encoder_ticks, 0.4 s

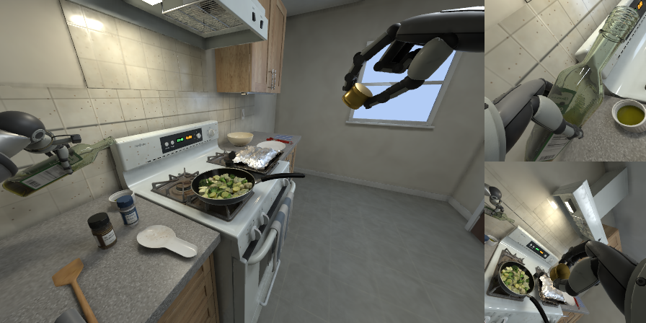R joints 136 48 -81 113 -78 35 -166, 534 10 446, 36 53 -77, 31 71 63, 24, tips 13 21 104, 21 57 105, 6 58 105, -9 36 47, -18 35 42. L joints 133 109 -89 90 47 -73 40, 390 768 236, 16 25 -96, -42 -86 -29, 58, tips 13 -3 106, 18 -76 107, 4 -72 107, -10 -74 102, -23 -75 92. Torso joints 214. Head 28 22. Camera 224 44 440, 82 43 -37, 47 -88 0
3590,2595,1130,3336,1165,2442,156,24,13,21,104,21,57,105,6,58,105,-9,36,47,-18,35,42,3559,3287,1035,3075,2581,1213,2506,58,13,-3,106,18,-76,107,4,-72,107,-10,-74,102,-23,-75,92,214,2366,2298

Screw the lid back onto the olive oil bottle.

3593,2596,1132,3337,1166,2444,157,9,17,53,91,18,41,99,5,43,99,-9,36,47,-18,35,42,3602,3312,1062,3229,2703,1246,2476,43,11,-36,103,19,-67,108,4,-56,104,-10,-73,102,-23,-71,93,213,2366,2298
